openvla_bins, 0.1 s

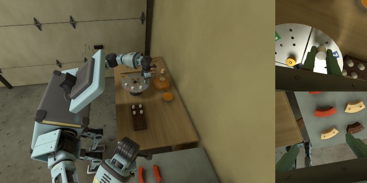R -34 362 675, 1 67 74, 15 74 -66, 110. L 70 -91 1180, 0 67 74, 27 71 -65, 23. Base. Camera 1769, 0 -67 -74

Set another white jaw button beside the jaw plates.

128 128 128 128 128 128 255 128 129 129 128 128 128 3 128 128 128
